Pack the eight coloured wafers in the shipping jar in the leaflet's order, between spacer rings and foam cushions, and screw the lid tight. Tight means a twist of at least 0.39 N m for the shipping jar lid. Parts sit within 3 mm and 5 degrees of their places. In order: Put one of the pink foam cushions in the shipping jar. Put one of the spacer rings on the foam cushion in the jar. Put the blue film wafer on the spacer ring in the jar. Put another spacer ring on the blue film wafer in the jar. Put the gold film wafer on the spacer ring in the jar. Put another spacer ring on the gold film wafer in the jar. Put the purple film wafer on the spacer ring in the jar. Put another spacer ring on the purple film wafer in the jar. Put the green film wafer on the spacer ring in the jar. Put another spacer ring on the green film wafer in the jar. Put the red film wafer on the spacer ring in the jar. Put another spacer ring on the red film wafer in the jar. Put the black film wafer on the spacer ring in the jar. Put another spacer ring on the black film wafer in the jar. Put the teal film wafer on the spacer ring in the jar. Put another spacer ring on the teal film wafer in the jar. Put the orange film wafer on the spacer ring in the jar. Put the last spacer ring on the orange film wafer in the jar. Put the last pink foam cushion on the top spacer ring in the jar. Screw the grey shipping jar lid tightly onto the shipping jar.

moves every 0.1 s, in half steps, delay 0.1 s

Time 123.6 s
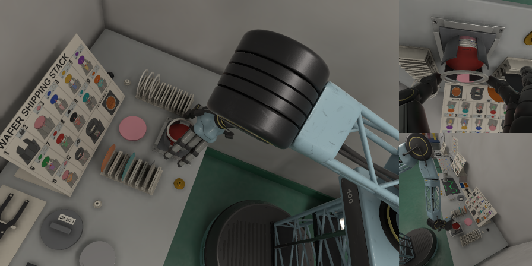C562 R528727364446583515473500404095t500437676i530614665m500556678r470615665e533571303

R502534499503500508500
R504540499505500518500
R504538499506500527500
R504530499506500523500
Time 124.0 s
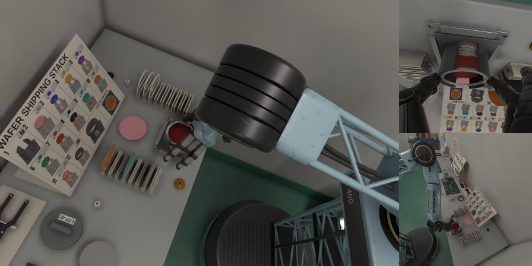C562 R528733364441579517473500404095t500437676i530614665m500556678r470615665e530580305

R503518501506500515500
R502508499
R502504499501500504500
hold
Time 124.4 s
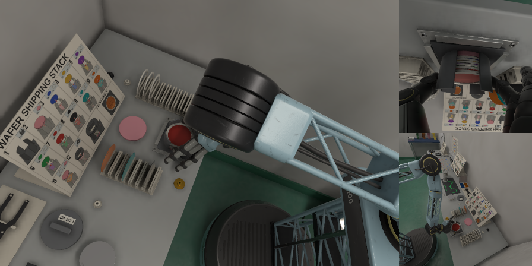C562 R528737364432571519473501404095t500437676i530614665m500556678r470615665e528591309

hold
Rt500497500i500500501m500503500r500497502
hold
Rt500497500
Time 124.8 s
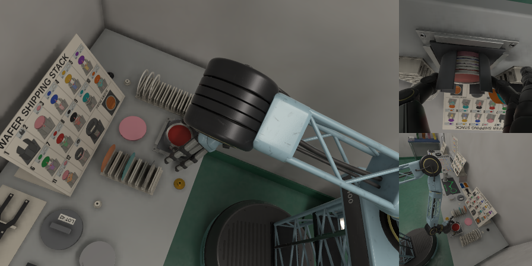C562 R528737364431570519473500404096t500437676i530615665m500556678r470615665e528591310

Rt500497500m500503500r500497502
Ri500499500m500503500
Rm500503500r500497502
Rm500503500r500497502
Rt500499500m500503500
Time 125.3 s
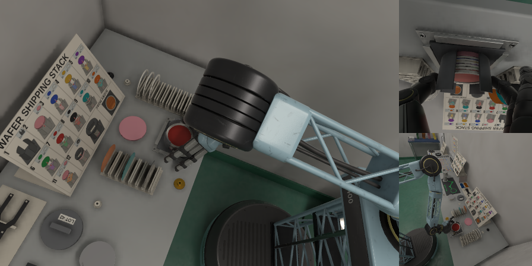C562 R528737364431570519473500404104t500433676i530613666m500560678r470611668e528591310

Rr500497502
Rm500502500r500497502
Rt500499500m500502500
Rr500497502
R500496500
R500482500t500499500m500501500r500497502
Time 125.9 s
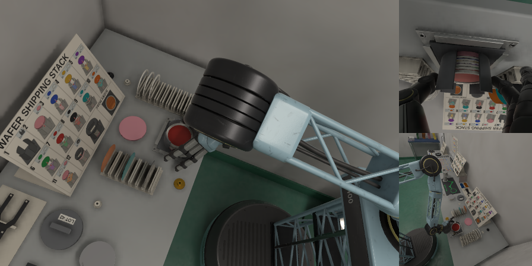C562 R528737364431570519473500404108t500433676i530614665m500564678r470605671e528591310

R500460500m500501500
R502426499498502501500r500497501
R501402497494506502500t500499500m500501500r500497501e525398476
R494396492481520504500r500497501e526398456
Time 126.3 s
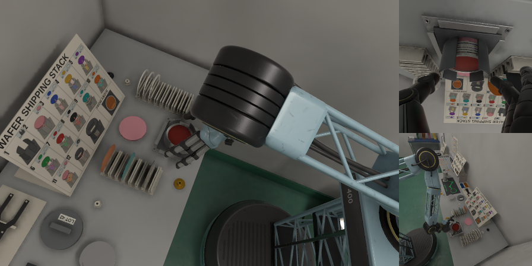C562 R528727364431570519472499404109t500432676i530614665m500565678r470602673e530583308

R489406483465536509500m500501500r500497501e523412441
R482438474445556516500r500497501e531416479
R477470467431572520500m500501500r500497501e545418523
R473488460424582523500r500497501
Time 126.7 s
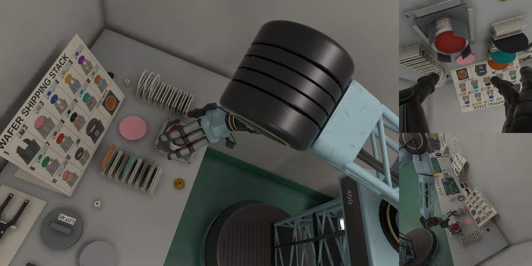C562 R526710360432570520446469422110t500432676i530614665m500565678r470598674e535563300

R468496449421584522500
R462498441421584522500m500501500
R461500439419582524500
R462500441420582525500r500499501
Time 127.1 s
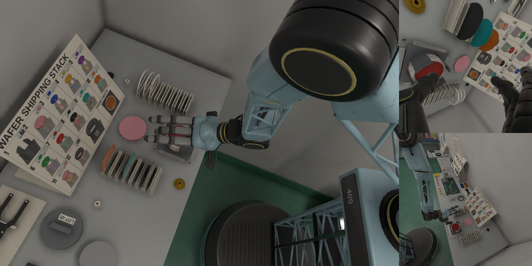C562 R519710349433571522427432493111t500432676i530614665m500566678r470596675e546550310

R462498441420582525500
R461500439422582524500
R462498441423582526500r500498501
R466500446421584527500r500498501
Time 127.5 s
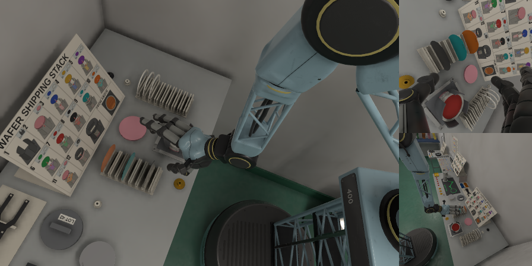C562 R510710337434571523460440569111t500432676i530614665m500566678r470595676e553545320

R468502454421582527500r500498501
R475514464430574526500r500498501
R482530474443562522500r500498501
R489558481460542515500r500498501
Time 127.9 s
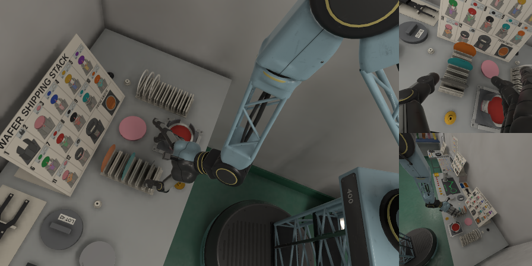C562 R505711328434571525519483597111t500432676i530614665m500566678r470593677e558547332

R493580490477522509500r500498501
R498594497491508504500e462600533
R500590500
R502570499
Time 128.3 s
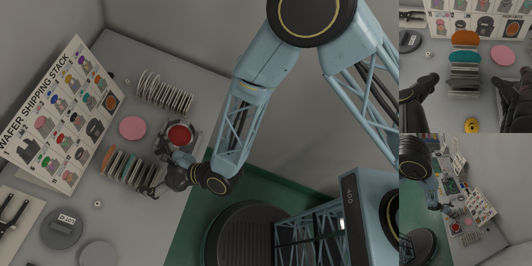C562 R503728326434571524535500594111t500432676i530614665m500566678r470591678e553565343

R503546501500500500500
R501522502
hold
hold
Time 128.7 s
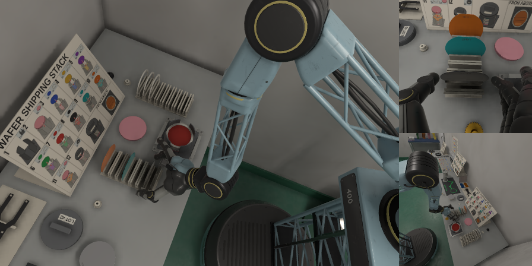C562 R503736326434571524535500594111t500432676i530614665m500566678r470591678e549577345

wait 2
Rt500503500m500497500
hold
Rt500503500
Rt500503500m500497500
Rt500503500m500497500
hold
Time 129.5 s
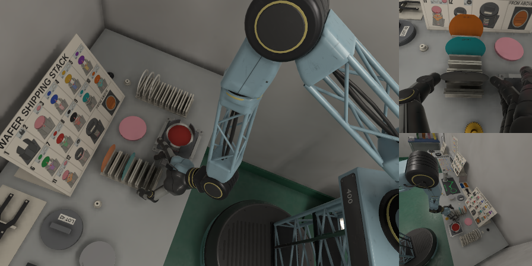C562 R503736326434571524535500594105t500435676i530614665m500563678r470591678e549576345

Rt500503500m500497500
Rt500503500m500497500
Rt500503500
Rt500503500m500497500
Rt500503500
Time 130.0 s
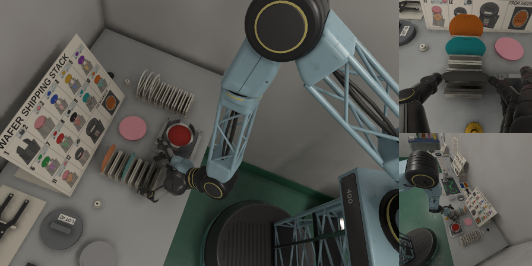C562 R503736326434571524535500594097t500438676i530614665m500559678r470591678e549576345

Rt500503500m500497500
hold
R500492500t500503500
R500480500
R502462499
R502448499t500503500
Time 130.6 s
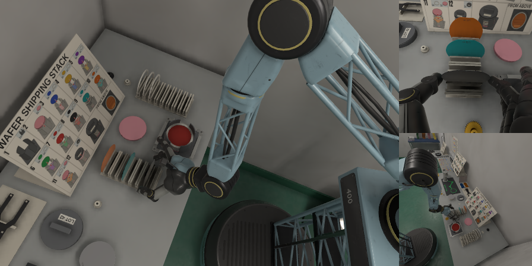C562 R503734326434571524535500594097t500439676i530614665m500559678r470591678e550575345

R500434500
R500428500502498499500
R502428503511488495500
R504432509522474490500
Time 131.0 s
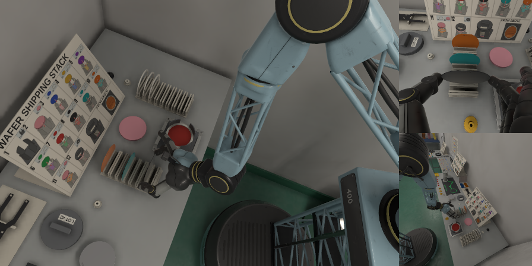C562 R504720326434571524533499594096t500439676i530614665m500559678r470591678e555561342

R510446518538454481500
R516460528554436476500
R523478537563424472500
R528492544569418470500
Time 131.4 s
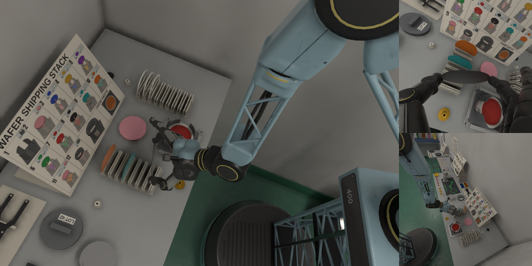C562 R506710331435573522495467594096t500440676i530614665m500559678r470591678e558545330

R533498552569416470500
R534498557569414470500
R537498562569414470500
R536500560567412471500
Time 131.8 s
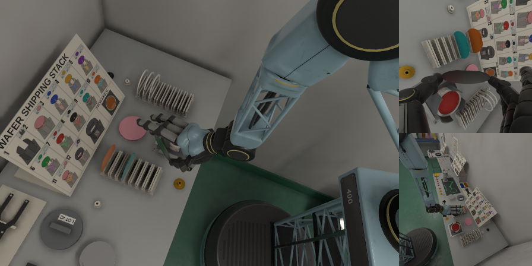C562 R513709342438576520437437546096t500440676i530614665m500559678r470591678e556541319

R536500560566412472500e472512456
R536500560566412472500
R534500557566410472500
R532502553564410473500
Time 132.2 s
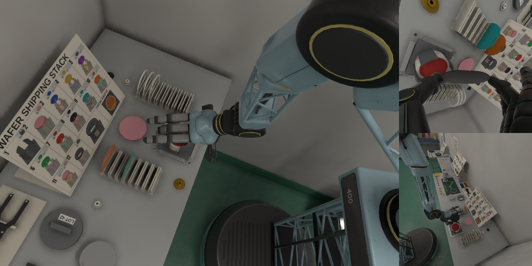C562 R521709354442579517421449467096t500440676i530614665m500559678r470591678e551543310

R529516546561410476500
R523534537557416478500
R515556526546430483500
R510566518534450486500
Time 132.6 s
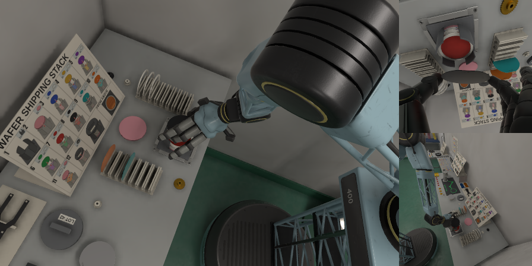C562 R527714363445582515456487411096t500440676i530614665m500559678r470591678e541553303

R508560512520472494500
R503542505511488498500
R501522502
hold
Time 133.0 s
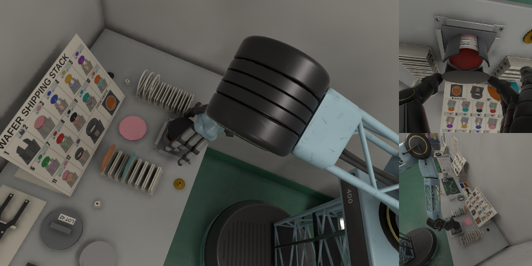C562 R528725365446583515474501403096t500440676i530614665m500559678r470591678e533570300

hold
hold
R500502500
R498504501
R498512501
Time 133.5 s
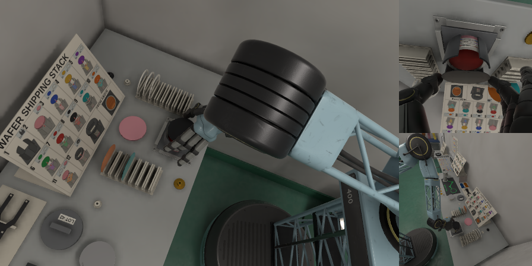C562 R528726365446583515474501404096t500440676i530614665m500559678r470591678e532571300

R500518500
R503526501501500504500
R503532501502500511500
R503538501504500517500
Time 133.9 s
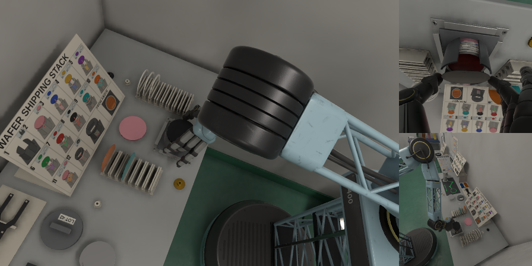C562 R528730365444582515474500404096t500440676i530614665m500559678r470591678e531575301

R503536498506500523500
R503528498506500520500
R506518501505500514500
hold
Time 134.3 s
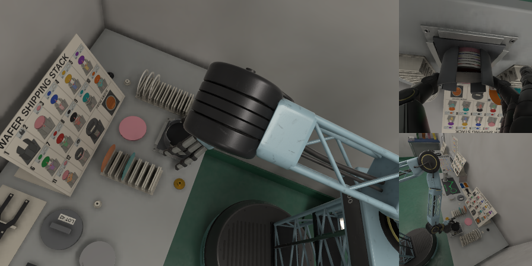C562 R528736365435573519473501404096t500440676i530614665m500559678r470591678e528588305

hold
R499500498501500502500
hold
R500500500
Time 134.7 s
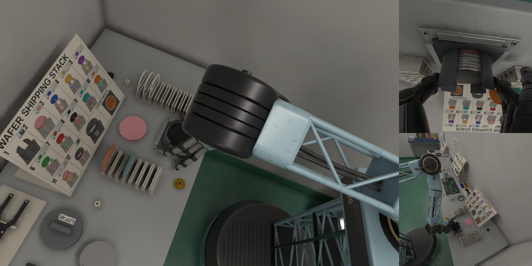C562 R528737365433572519473501404096t500440676i530614665m500559678r470591678e527591307

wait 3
Rt500502500m500498500
R500498500t500501500m500499500
Rt500499500m500501500
R500496500
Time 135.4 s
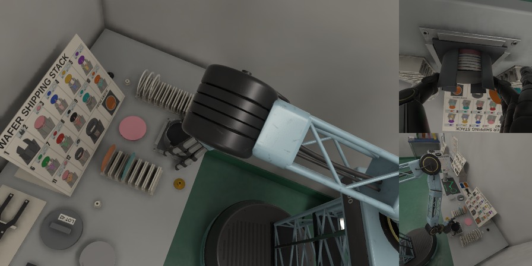C562 R528737365433572519473501404097t500440676i530614665m500560678r470591678e527591307

R500482500t500498500m500501500
R500460500m500501500
R500428500496502501500t500496500i500502498m500503500r500508496
R498408501491508501500t500493500i500506495m500506500r500519490
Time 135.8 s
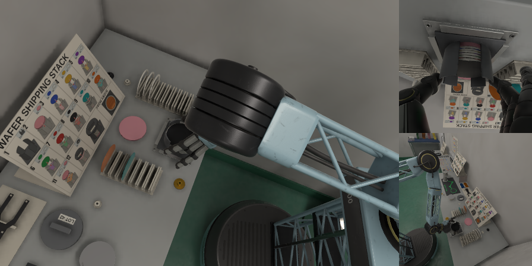C562 R528731365433572519473500404099t500438676i530614665m500561678r470591678e528587306

R493404512479522505500i500508494r500524486e542386505
R487420521463538510500i500507495r500520488
R484450533448558516500i500505496r500516489
R479478543437570518500i500503498r500510493
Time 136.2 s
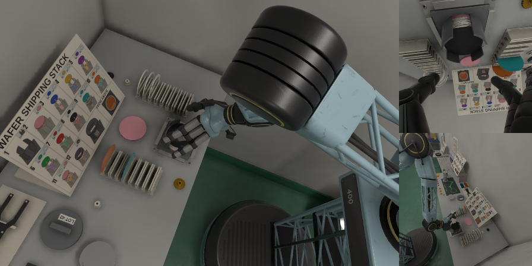C562 R526713368433571519455481413111t500432676i530622659m500566678r470616664e536565307

R473494550433572519500r500506495
R469498555433570519500i500501499r500503497
R470498559434570521500
R468496563434570521500r500504497
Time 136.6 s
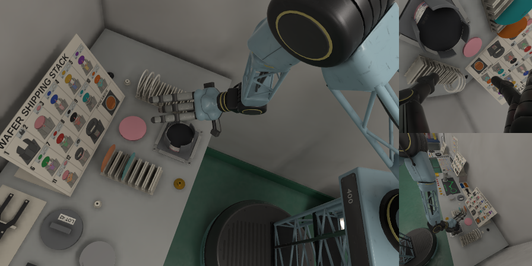C562 R520712378433571521427442465111t500432676i530624657m500566678r470622660e550554326

R468498563436570519500
R467498566436570519500r500503497
R469498565434570521500r500501499
R469498565435570522500
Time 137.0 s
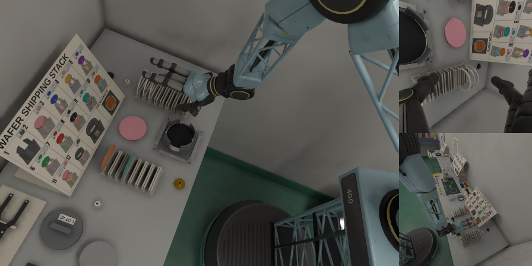C562 R513712392434572522436431533111t500432676i530624657m500566678r470625657e563551343

R469498565434572523500
R467500561432574525500
R472500558430578526500
R476502550430576526500
